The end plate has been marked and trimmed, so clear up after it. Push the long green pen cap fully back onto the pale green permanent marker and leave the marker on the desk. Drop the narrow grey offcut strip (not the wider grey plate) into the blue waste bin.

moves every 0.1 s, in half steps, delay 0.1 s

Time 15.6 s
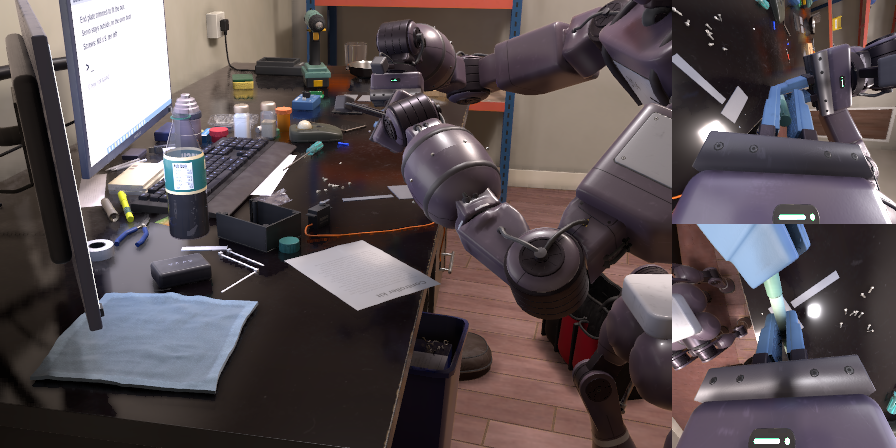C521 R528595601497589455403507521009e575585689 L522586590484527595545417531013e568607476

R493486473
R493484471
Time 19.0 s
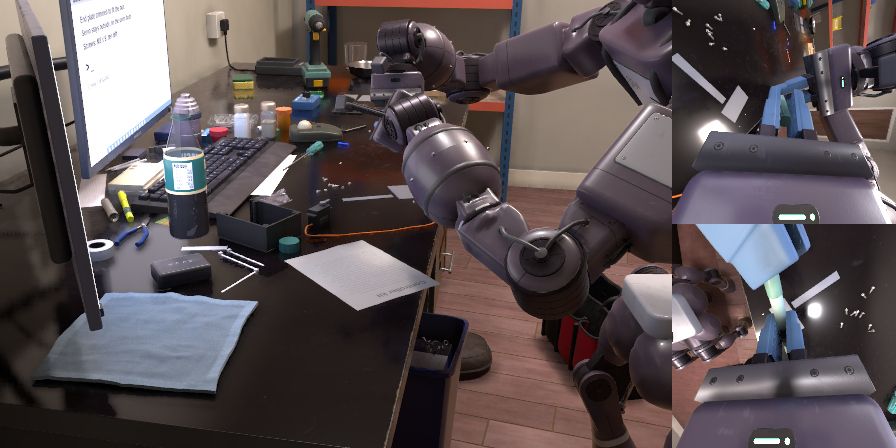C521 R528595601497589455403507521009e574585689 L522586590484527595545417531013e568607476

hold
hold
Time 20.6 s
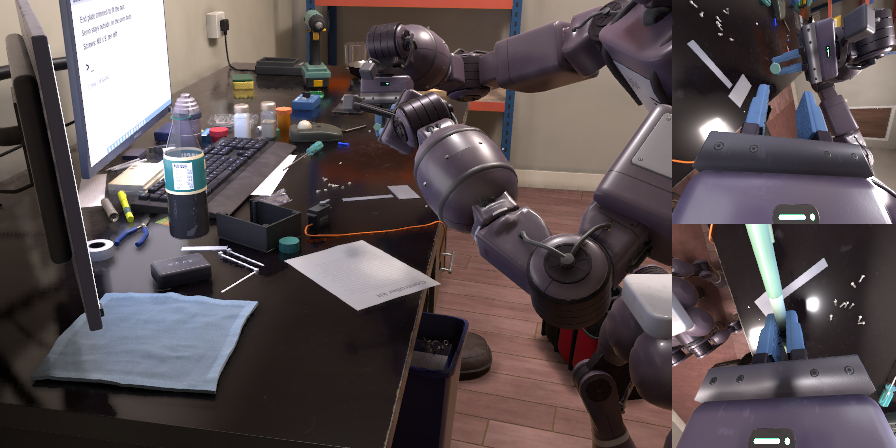C521 R522599607497592461403506523009e575584690 L525583577483527595545417532036e572605466

R402536542532506496500 L539504422
R398536543534506498500 L543506421500502500500
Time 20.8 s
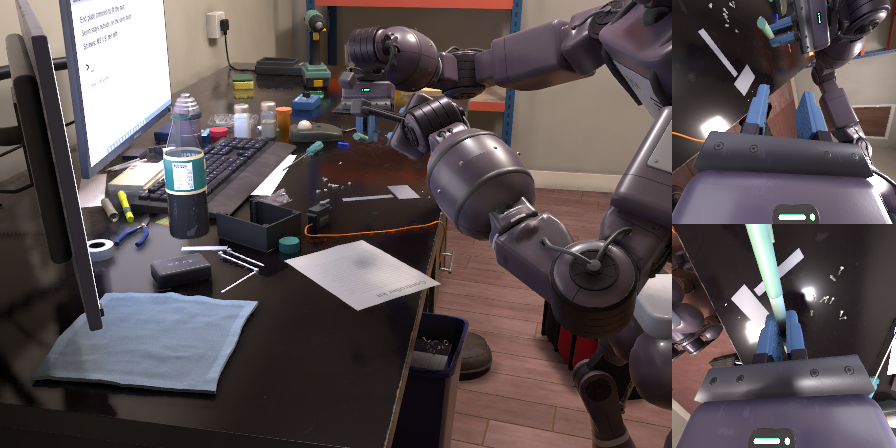C521 R513602611498595470403506525009e571582687 L529583569483527595545417532036e577604459

R400538543534506498500 L543506421
R406540542530506499500 L543506423
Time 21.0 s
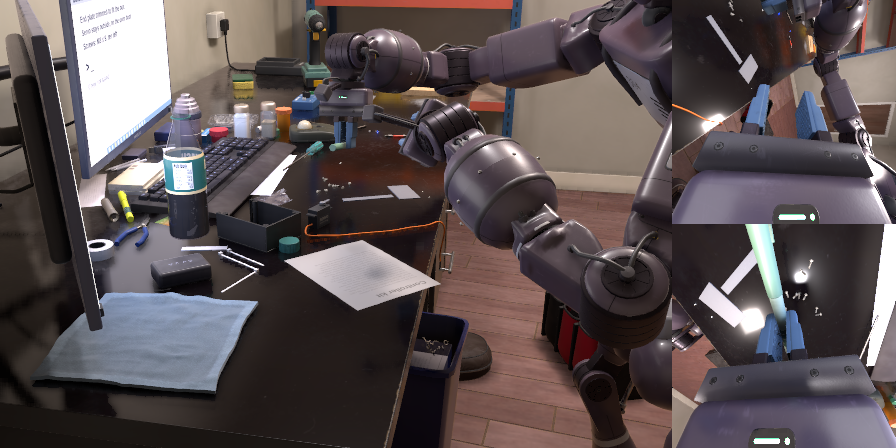C521 R500607617499599484404503528009e564578680 L534584558484527595545417531036e588603448

R415544536528504497500 L543506421
R438552528520504498500 L543506421
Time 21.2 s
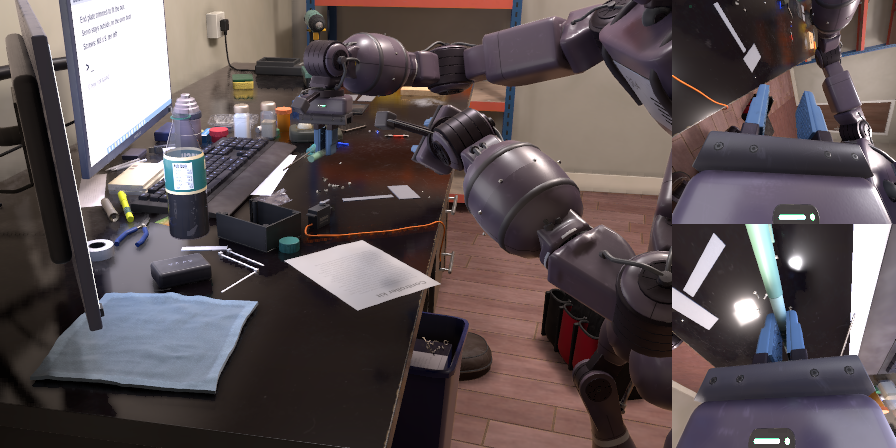C521 R493610620500600491405502530009e562577677 L538584552484527595545417531036e591602444

R462560517514502501500 L543506421
R483556509 L543506423
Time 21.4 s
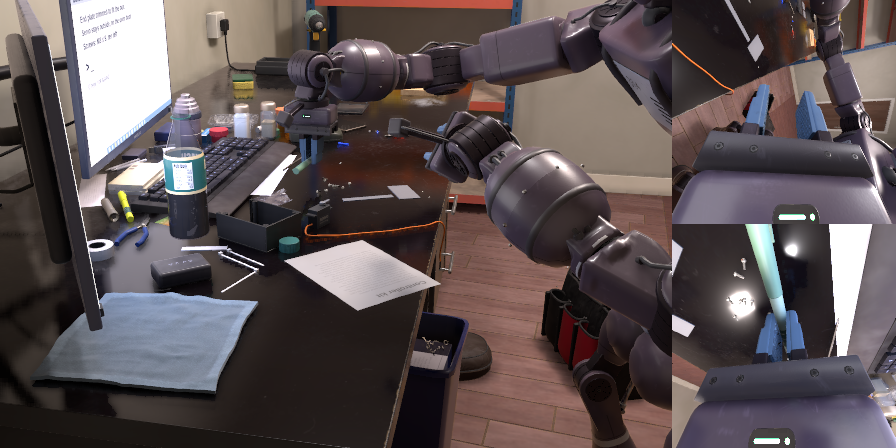C521 R487616622501600498405501531009e559577672 L542585544484527595545417531036e600600438

R494546501 L541506421
R498528500 L537506426
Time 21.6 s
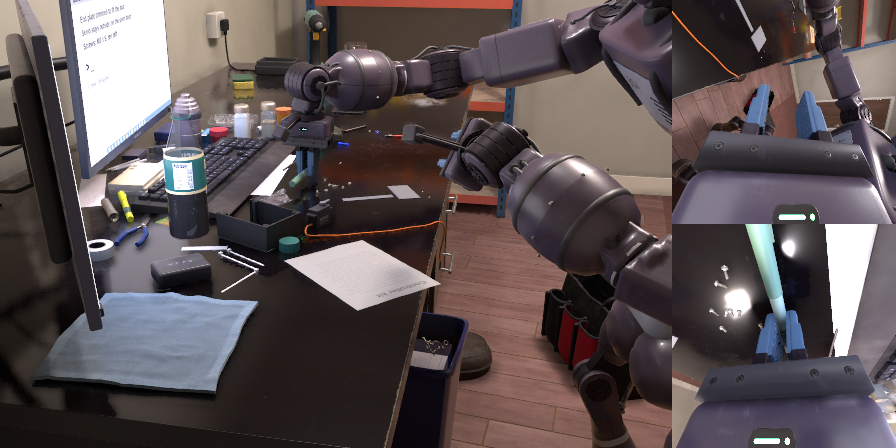C521 R486623623500600500405500531009e558579670 L548586534484527595545417531036e614599431

R500516500500500500513 L533506435
L524504453e558514495
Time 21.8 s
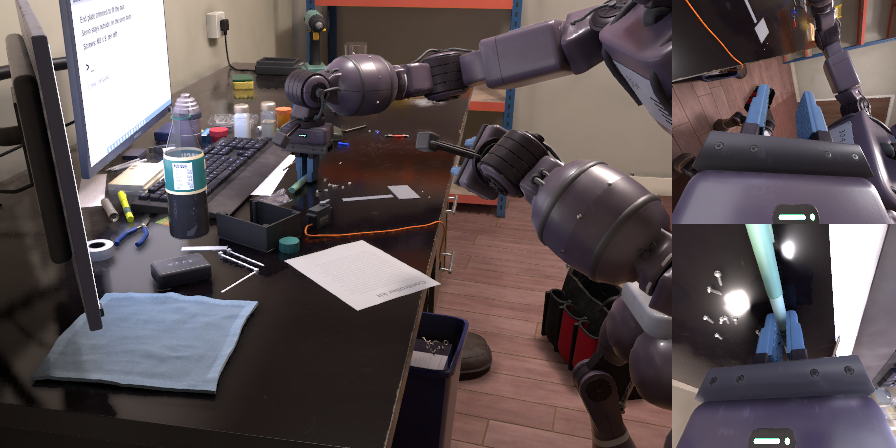C521 R486624623500600500405500531009e559580670 L551586527484527595545417531036e622599429

L517504469e538520505
Le518516507
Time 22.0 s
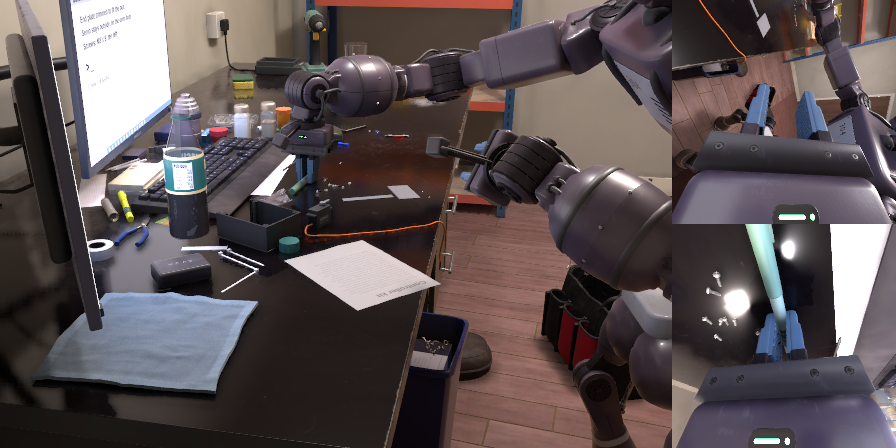C521 R486625623500600500405500531022e559580670 L553586524484527595545417531036e626601430

L501502496
hold
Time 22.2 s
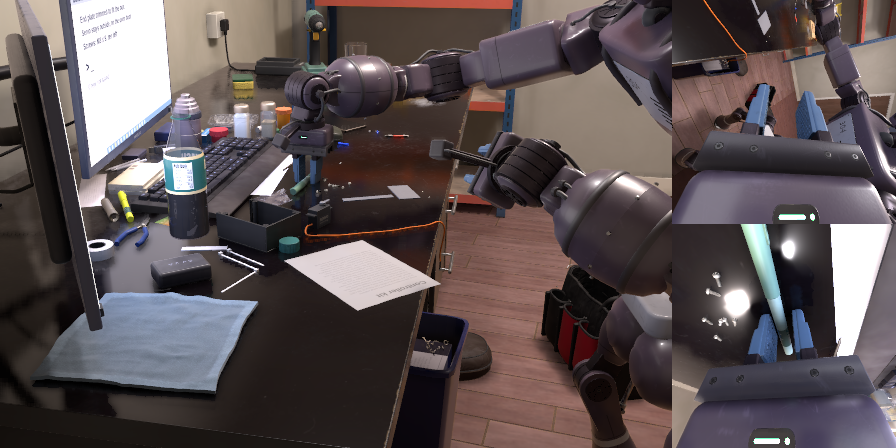C521 R486625623500600500405500531022e559580670 L554587523484527595545417531036e627602430

hold
hold
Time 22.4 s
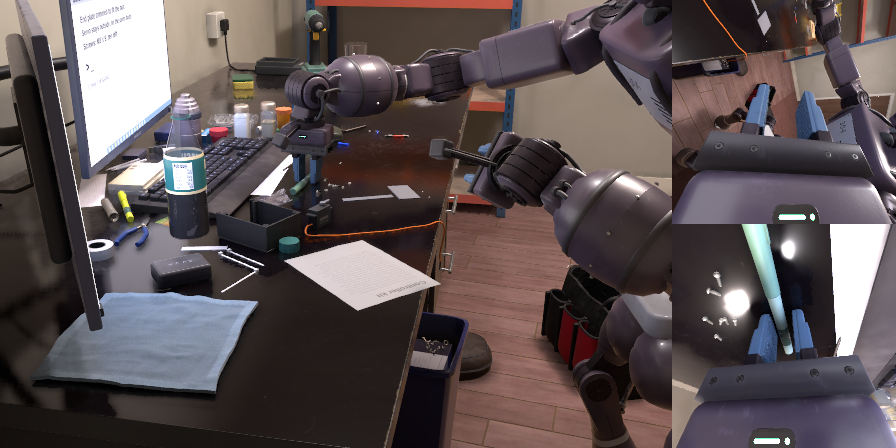C521 R486625623500600500405500531022e559580670 L554586523484527595545417531036e627602430

L500500500
hold
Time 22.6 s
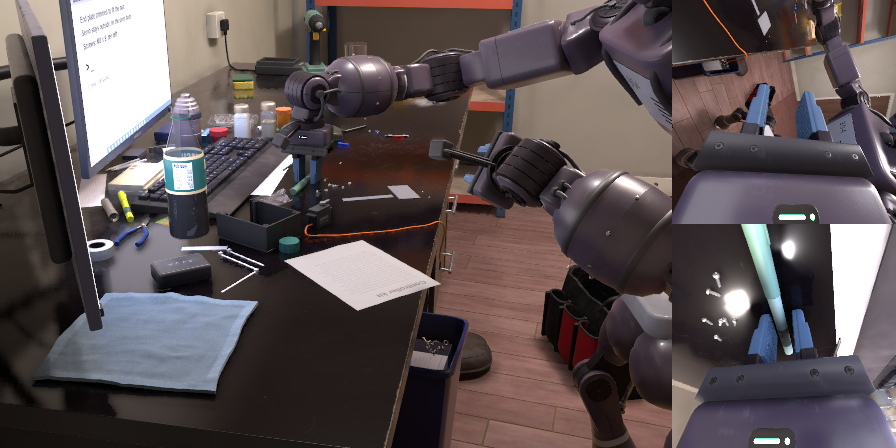C521 R486625623500600500405500531022e559580670 L553587523484527595545416531036e627602430

hold
hold
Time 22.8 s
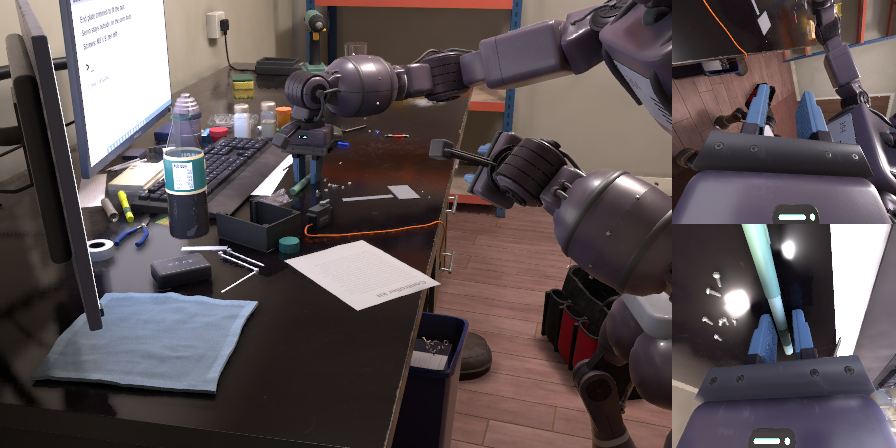C521 R486625623500600500405500531022e559580670 L553586523484527595545416531036e627602430

R500490500
R500478500
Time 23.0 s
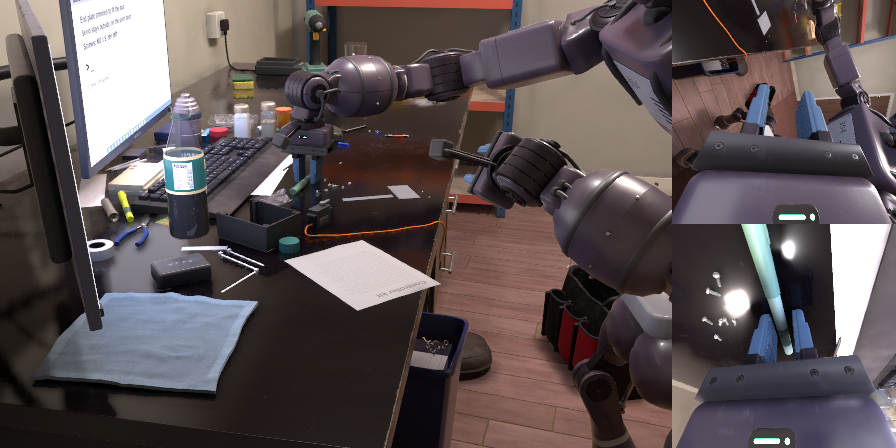C521 R486624623500600500405500531022e559580670 L553587523484527595545416531036e627602430

R502462498500502500500
R505452495500506500505
